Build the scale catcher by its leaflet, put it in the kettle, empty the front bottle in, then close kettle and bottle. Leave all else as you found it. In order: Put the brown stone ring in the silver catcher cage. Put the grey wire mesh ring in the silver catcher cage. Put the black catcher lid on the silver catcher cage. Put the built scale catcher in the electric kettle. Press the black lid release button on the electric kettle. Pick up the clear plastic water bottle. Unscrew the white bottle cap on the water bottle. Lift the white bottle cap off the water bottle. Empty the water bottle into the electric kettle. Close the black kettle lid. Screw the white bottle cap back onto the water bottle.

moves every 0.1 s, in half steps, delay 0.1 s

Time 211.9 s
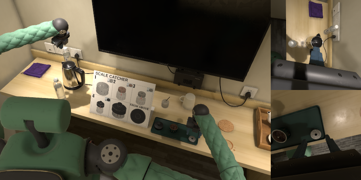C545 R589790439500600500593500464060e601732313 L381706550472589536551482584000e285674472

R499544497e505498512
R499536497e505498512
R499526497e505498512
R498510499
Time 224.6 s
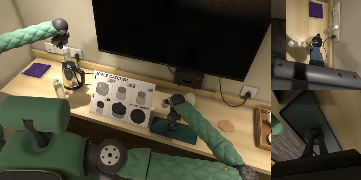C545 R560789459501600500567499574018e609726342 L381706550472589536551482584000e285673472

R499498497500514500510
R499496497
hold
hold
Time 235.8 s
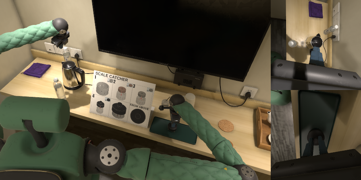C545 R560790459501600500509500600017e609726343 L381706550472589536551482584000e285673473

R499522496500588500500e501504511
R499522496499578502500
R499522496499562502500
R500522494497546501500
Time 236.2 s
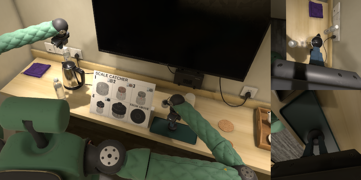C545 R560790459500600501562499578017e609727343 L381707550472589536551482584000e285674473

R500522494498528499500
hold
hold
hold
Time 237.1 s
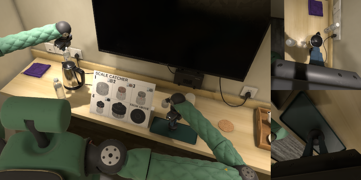C545 R560785459500600500572500570018e609726343 L384714552472589536551482584000e287677475

R433406514500422500500 L530594518e537546535
R426412516500410500500 L533598521e541550536
R423416518500408500500 L533598521e542552534
R423416518500408500500 L532590518e539544529
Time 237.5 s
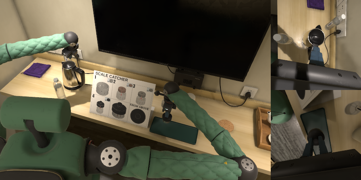C545 R548766462500600500530500596018e611722353 L390733556472589536551482584000e292685480

R421416517500406500500 L526582512
R422416515500406500500 L515562507
R422416515500406500500 L504546501
R424416516499408502500 L498530499
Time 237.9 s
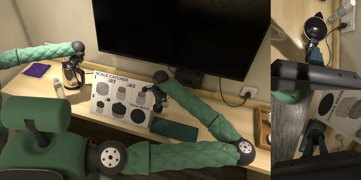C545 R532750466500600500464500593018e611712369 L396750560472589536551482584000e297693484

R423416518499408502500e486434586 L499520497
R423418518500408500500e479426588
R423416518500406500500 L499500497
R423418518500408500500 L504482495
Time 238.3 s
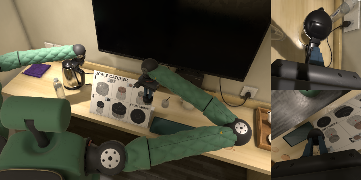C545 R517733470500600500415500552018e608699385 L396755560472589536551482584000e297696485

R423418518499408502500 L511462491
R426420516499410502500e465436579 L527438481e527472506
R429422513500414500500e462438574 L538424472e535462509
R443436509502432501500e467452559 L538430472
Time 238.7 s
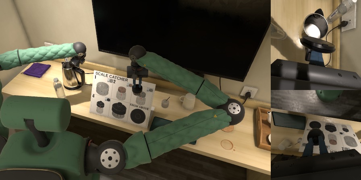C545 R501717474500600499401500489018e602686401 L399749559472589536551482584000e299693485

R458456506502452501500 L527452479
R478476504500474500500 L512476489
L504492495
hold
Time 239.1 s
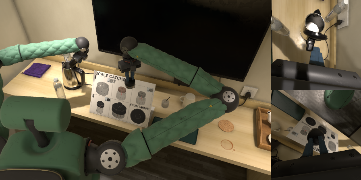C545 R493708475500600500412500453018e597679410 L405738555472589537551481584000e303687486

hold
hold
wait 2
R497498495
hold
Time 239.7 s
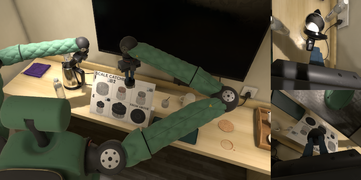C545 R493708475500600500412500453018e597678410 L405738554472589536551482584000e303687486

hold
hold
R479500508500498500500 L488486492497512497540
R454504521500496500500 L477476486491526495540
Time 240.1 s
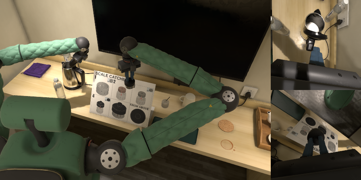C545 R493708475500600500412500453018e597679409 L405739555472589536551482584000e303687486

R422510534500492500500 L458466480488544492540
R405514543500488500500e442464591 L446464472487558489540e416512459
R396516549500486500500e431464598 L437468468489566488540e402520450
R396514549502488501500e427470599 L436476463492570487540e404530445
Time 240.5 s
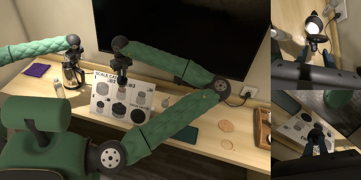C545 R479711482500600499415499448018e588673423 L398733551487593535572485567053e289688479

R396516549502488501500e423478599 L434486463494570486533e402542440
R398516552502488501500e417482598 L432492462498568485500e403548436
R394516551500486500500e411486598 L430496461502568486500e405552430
R391516552502486501500e407490595 L428500461507570485500e410556426
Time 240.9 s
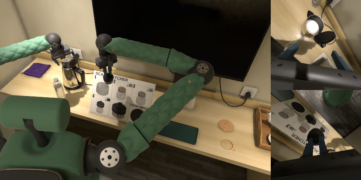C545 R459714493500600499419500441018e573667441 L385730544513594532594479526107e268694466

R396516551502488501500e408494586 L436510463509568484500e422558429
R398516552501488503500e405498583 L442518465514568483500e430560430
R398516550499488502500e402502578 L453532469518566483500e441564435
R400516550502488501500 L460544475521564481500e450564440
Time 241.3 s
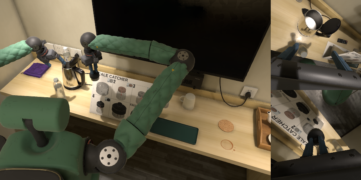C545 R436719504500600499425500434018e554664459 L371732536537589526592468477107e250705450

R400516550502488501500 L469556478523562480500
R400516550502486501500 L475562480527560479500
R398516552501486503500 L477570478532560477500
R400516550502488501500 L477570480535558475500
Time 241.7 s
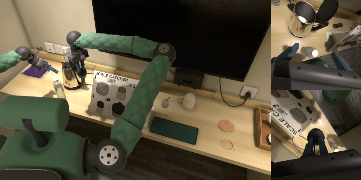C545 R415723514500600499432500427018e534664472 L364744532559579518567465435107e240717436

R400514550502488501500e387518553 L477572480538556474500
R400516550500488500500e384518548 L477570480539552475500
R402514551501488503500e388524542 L477568480542548473500
R403516555501486503500e382530541 L479566481542544473500
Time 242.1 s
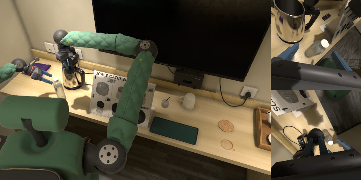C545 R394727525500600499438500421018e513666482 L359759528577563509530477408107e235730426

R414514567502488501500 L483550486534534477500
R424512581502488501500 L488534490526524483500
R453508596502492501500 L494516494513512492500
R483506608502494501500
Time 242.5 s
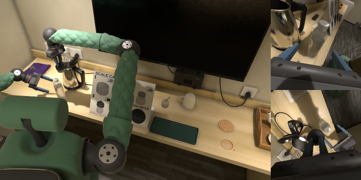C545 R375731539500600499446499416018e491671488 L355770526588548502503498400107e234740421

R515500612502496501500
R534498605
R536494585
R529494560
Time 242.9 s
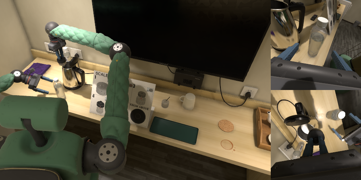C545 R374732561500600499449499414018e481677491 L354771525588547501502500400107e234741420

R518494529
hold
hold
hold
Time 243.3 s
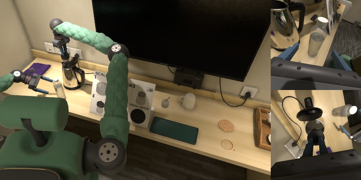C545 R377732569500600500449500414018e479678491 L354771525588547501502500400107e234740420

hold
hold
R504496499 L504496499
R507496498
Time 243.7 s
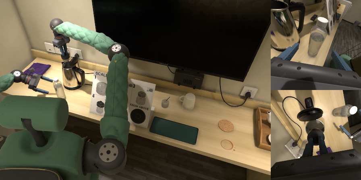C545 R378732569500600500448500414018e479678491 L354771525588547501502500400107e234740420

L504496499
hold
hold
R500516500
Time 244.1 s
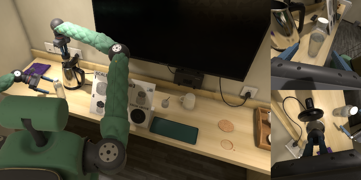C545 R378732569500600500448500414018e480678491 L355771525588547501502500400107e234741421

R499538502
R500566500
R500582500e482548511 L503498499
R501594498
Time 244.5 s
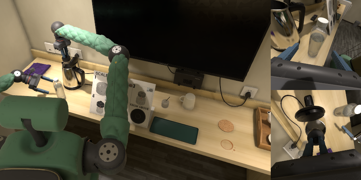C545 R378739569500600500448500414018e480682492 L355771525588547501502500400107e234741421

R501590496
R503590497
R503590497
R501582496
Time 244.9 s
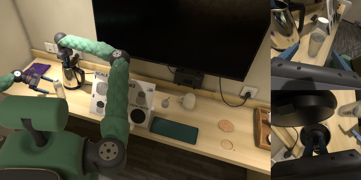C545 R378759570500600500448500414018e480691494 L355771525588547501502500400107e234741421

R501566498
R501548498
R503530497
R503512497
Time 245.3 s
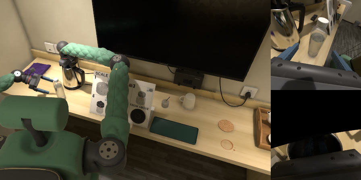C545 R377775570500600500448500414018e480699496 L355771525588547501502500400107e234741421

R503502497
hold
hold
R503496499500500500511
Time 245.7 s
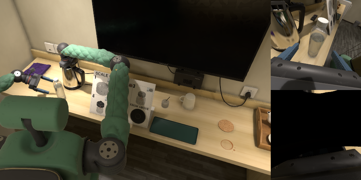C545 R378777569500600500448500414018e480701496 L355771525588547501502500400107e234741421

hold
hold
hold
R501494498
R501476498
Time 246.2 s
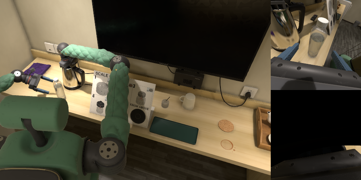C545 R378777569500600500448500414029e480701496 L355771525588547501502500400107e234741421

R501452496
R503420497
R503398497
R502388494500508500500
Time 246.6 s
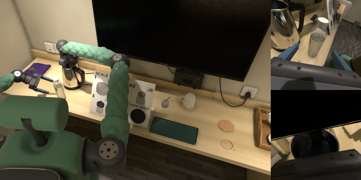C545 R378769569500600500448500414029e480696495 L355771525588547501502500400107e234741421

R498394485500520500517e482454492
R495426469500548500500e488460492
R491462455500576500500e492470493
R490486446500592500500
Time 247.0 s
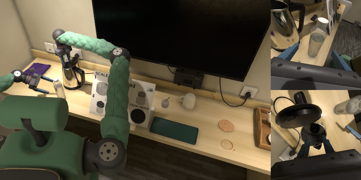C545 R377749567500600500435500424046e481684493 L355771525588547501502500400107e234741421

R489490442500596500500
R489492440500598500500
R489490442500598500500
R489488440500600500500
